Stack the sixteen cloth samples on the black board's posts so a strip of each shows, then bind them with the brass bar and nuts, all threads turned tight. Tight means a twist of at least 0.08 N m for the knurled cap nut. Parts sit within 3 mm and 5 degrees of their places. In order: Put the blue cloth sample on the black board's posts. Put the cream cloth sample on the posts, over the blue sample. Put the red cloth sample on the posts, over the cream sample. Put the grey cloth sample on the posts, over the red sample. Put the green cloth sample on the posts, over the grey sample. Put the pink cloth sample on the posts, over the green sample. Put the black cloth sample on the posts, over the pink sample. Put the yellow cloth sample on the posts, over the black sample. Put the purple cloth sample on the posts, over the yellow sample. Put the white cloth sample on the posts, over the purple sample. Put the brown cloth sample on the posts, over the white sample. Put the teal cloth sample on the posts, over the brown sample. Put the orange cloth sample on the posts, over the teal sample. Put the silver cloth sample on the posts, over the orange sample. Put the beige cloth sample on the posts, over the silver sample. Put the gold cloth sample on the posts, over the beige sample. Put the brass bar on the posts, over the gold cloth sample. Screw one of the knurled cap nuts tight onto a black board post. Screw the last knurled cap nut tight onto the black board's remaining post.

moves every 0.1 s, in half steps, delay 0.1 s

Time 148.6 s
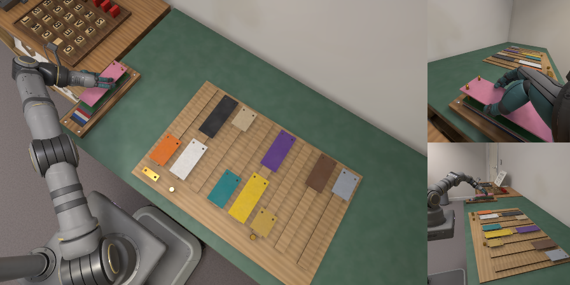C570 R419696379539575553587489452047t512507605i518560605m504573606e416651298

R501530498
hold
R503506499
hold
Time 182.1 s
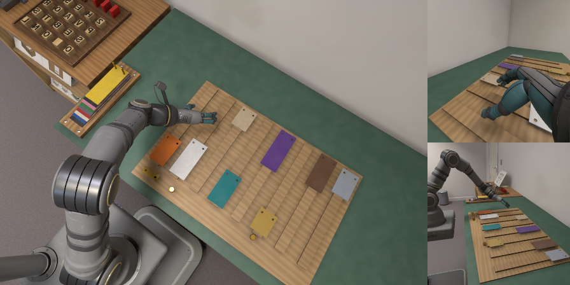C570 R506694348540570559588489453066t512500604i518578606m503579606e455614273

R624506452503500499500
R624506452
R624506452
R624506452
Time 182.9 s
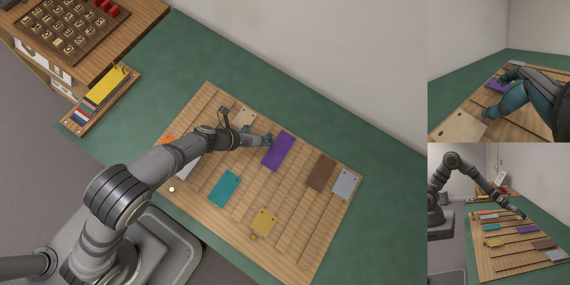C570 R546696332540570559588490453066t512500604i518578606m503579606e467616270

R588526465501498498500
R559530478
R528522489
hold
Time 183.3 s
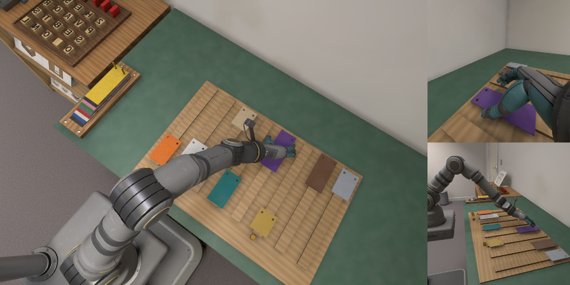C570 R563701325540569560588490454066t512500604i518578606m503579606e475622270

hold
R500498500
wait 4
R499498502
hold
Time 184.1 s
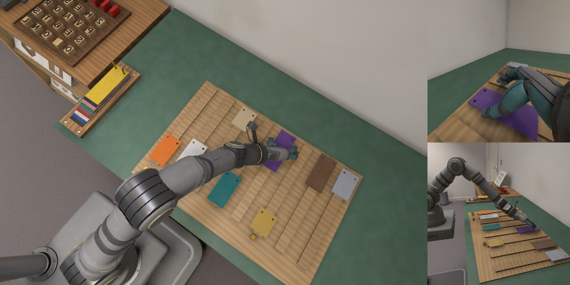C570 R564702325540569560588490454066t512500604i518578606m503579606e476623270

hold
hold
R501510498
R501522498
R501528498
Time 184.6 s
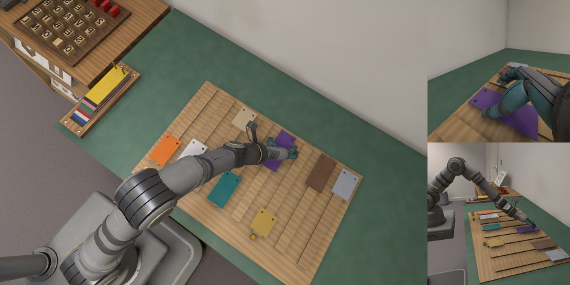C570 R564702325540569560588490454066t512500604i518578606m503579606e476623270

R501526498
R501520498
R501514498
R500508500
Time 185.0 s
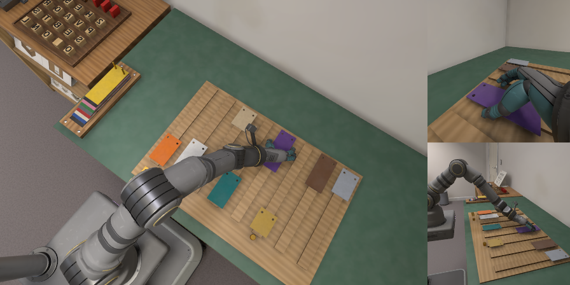C570 R564706325540569560588490454066t512500604i518578606m503579606e478625271

R500504500
hold
hold
Rt501504500i500498500m500498500
Rt501509500i500493500m500492500
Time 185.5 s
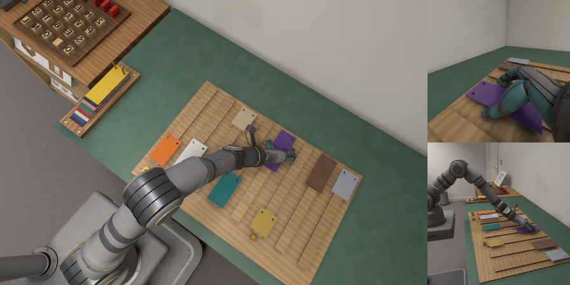C570 R564708325540569560588490454066t512500604i518578606m503579606e478626271

Rt500513500i500489500m500488500
Rt500512500i500489500m500488500
Rt500501500i500497500m500499499
Rt500505500i500502500m500498499
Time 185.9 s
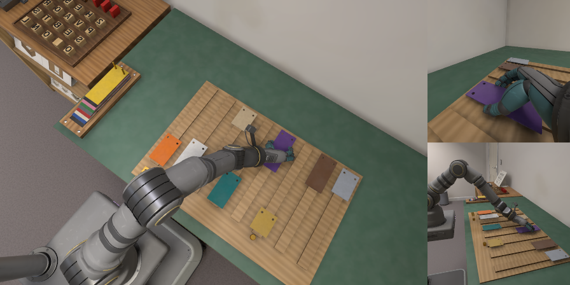C570 R564708325540569560588490454051t513507605i518567606m503573606e478626271

R500496500t500508500i500502500m500497499
R500478500
R500452500t500508500i500498500m501494500
R500418500m501493499
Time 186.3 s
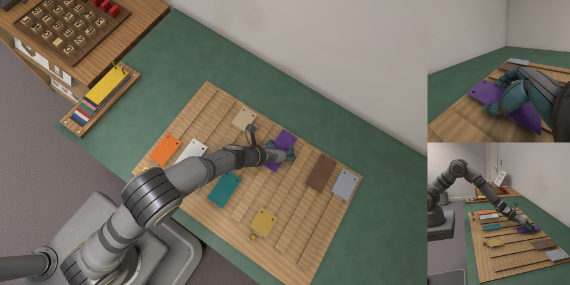C570 R564704325540569560588490454051t513509605i518568606m503575606e477624270

R500390500t499507499
R492372505499500502500
R482370510
R457380523497500501500
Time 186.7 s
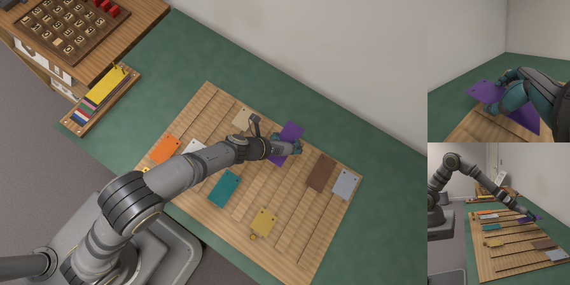C570 R563684325540569560588490453050t513509604i518567606m503574605e468615266

R433398536497500501500
R408428549496500502500
R392454556
R385476560496502502500
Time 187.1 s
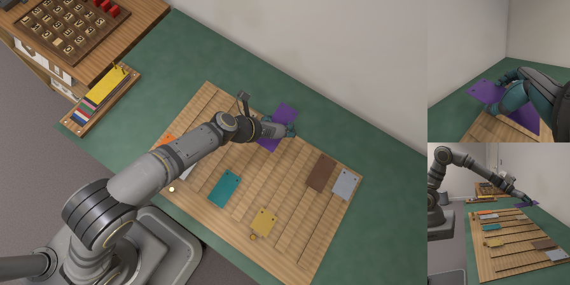C570 R549669333540570559588490454050t513509604i518567606m503574605e459609262

R382486561
R381490563496502502500
R381490563
R379490562497500501500
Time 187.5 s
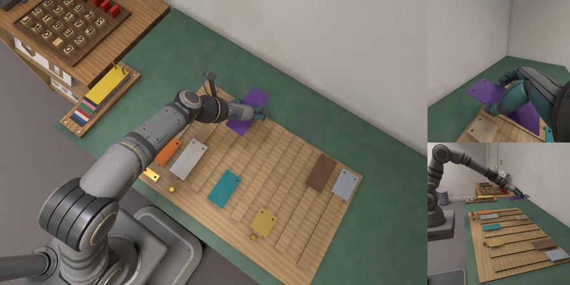C570 R530667342540571558588490453050t513509604i518567606m503574605e454608262

R379490562497500501500
R381490563
R381490563496500502500
R381490563
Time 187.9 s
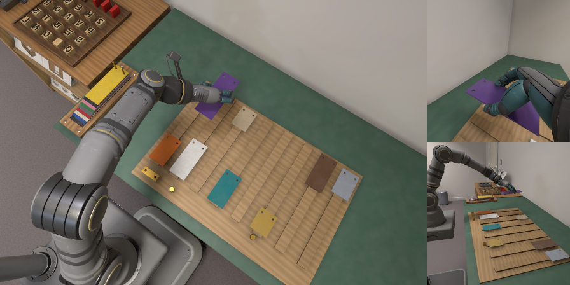C570 R506665355539573556587489453050t513509604i518567606m503574605e449609267

R381490563496500502500
R382490561
R382494561
R385510560497502501500
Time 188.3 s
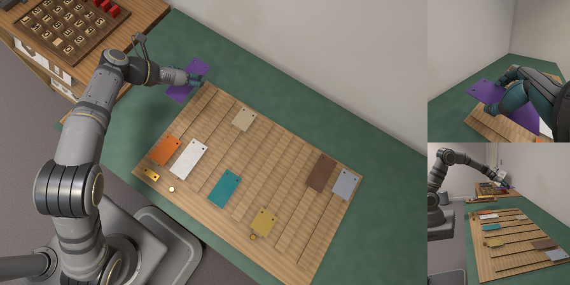C570 R488664364539574555587489453050t513509604i518567606m503574605e447612273

R389530558
R409564547497500501500
R434590534499500502500
R465604518499500502500
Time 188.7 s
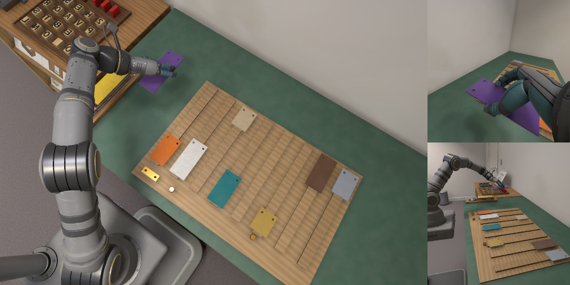C570 R469671374539575553587489452050t513509604i518567606m503574605e442620284

R486596508
R500562500
R503530499
hold
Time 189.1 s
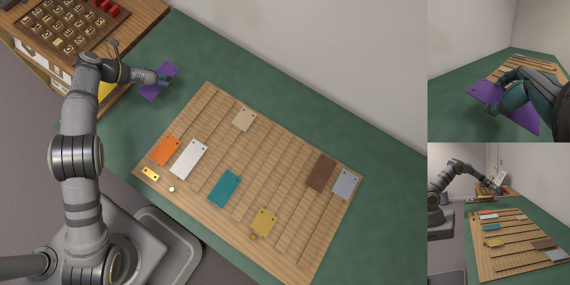C570 R466686376539575553587489452050t513509604i518567606m503574605e440627290

R501500498
hold
B499501500
B494507500
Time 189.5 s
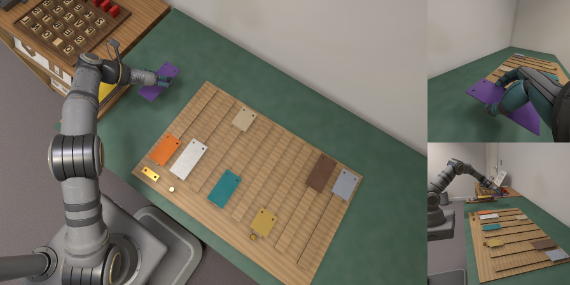C570 R466686376539575553587489452050t513509604i518567606m503574605e440627290

B485518500
B475530501
B468539501
B464543501
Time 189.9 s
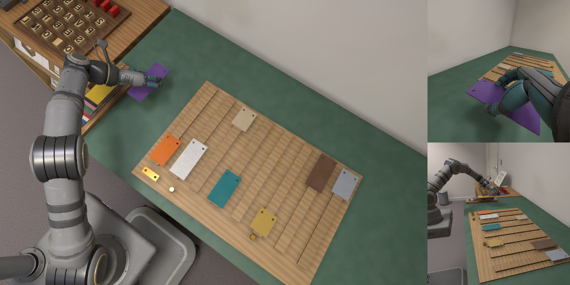C570 R452686375538575553587489452050t513509604i518567606m503574605e426627289

B466541501
B471534501
B480523501
B491511501
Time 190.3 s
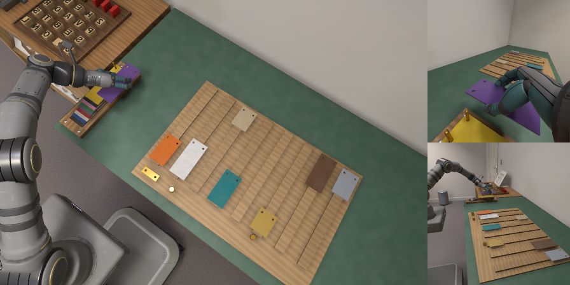C570 R432686373539575553587489453050t513509604i518567606m503574605e407627288

hold
hold
hold
hold
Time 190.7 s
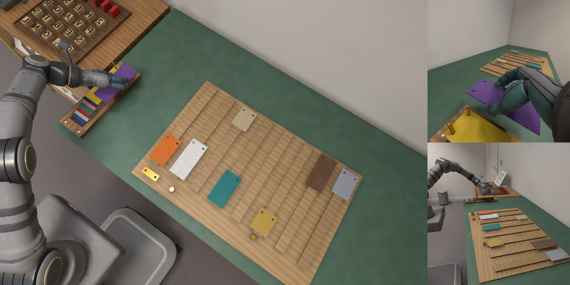C570 R432686374538575553587489453050t513509604i518567606m503574605e407627288

hold
hold
R483500513
R465502526499500502500
R451504538
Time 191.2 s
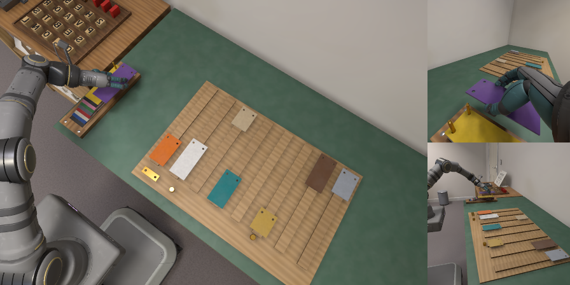C570 R430686375538575553587489453050t513509604i518567606m503574605e405629290

R451506540
R459508531t501507500
R473508521
R486512510
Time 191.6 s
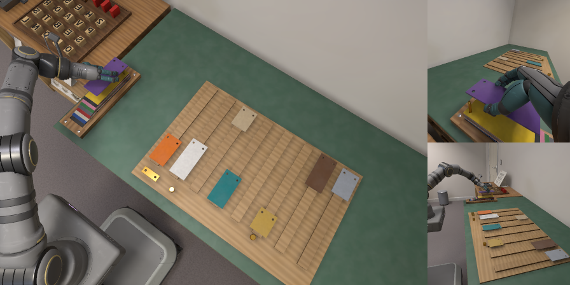C570 R422687381538576553587489453050t513509604i518567606m503574605e402636294

R495512504502498501500
hold
R503504499
hold
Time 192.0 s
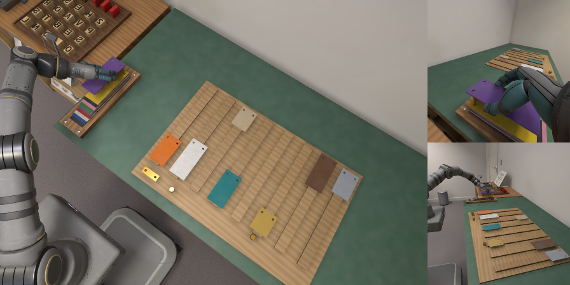C570 R420689382537576553588490453050t514509604i518567606m503574605e401638295

hold
R501498498
hold
R501502498499500502500
R501508498t499507500m500494500
R501510498
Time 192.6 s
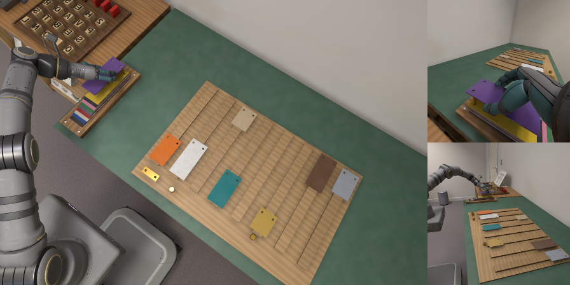C570 R420690382537576553588490453050t514509605i518567606m503574605e401638295

R501510498
R503508499
hold
R502502501
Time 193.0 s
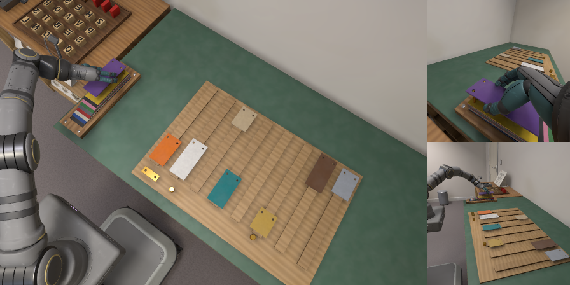C570 R420691382537576553588490453050t514509605i518567606m503575606e401638295

R500500500
R499500497
R500500496
R502500497
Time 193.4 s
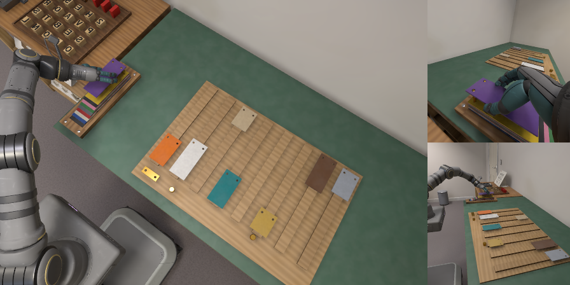C570 R420692382537576553588490453050t514509605i518567606m503575606e401639295

R504502498
R503502499t498506499m501493499
R502504501
hold
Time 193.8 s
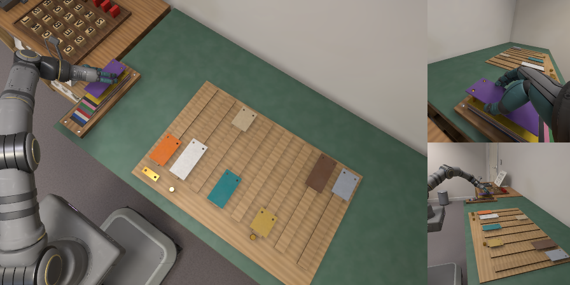C570 R420692382537576553588490453050t513509605i518567606m503575606e401639295

hold
hold
R501512498
R503526499
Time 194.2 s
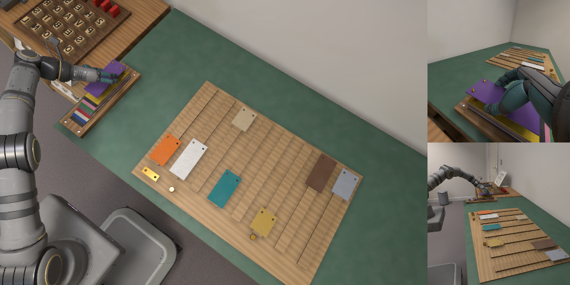C570 R420693382537576553588490453050t512509604i518567606m504575606e401639296

R503534499498500499500
R503532499
R501520498t500507500
hold
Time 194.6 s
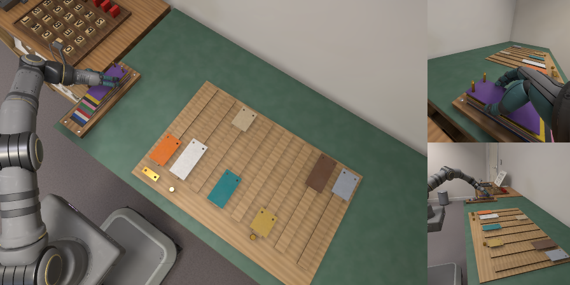C570 R420699382537577552588489453050t512509604i518567606m504574606e401642297

R501502498
hold
hold
hold
hold
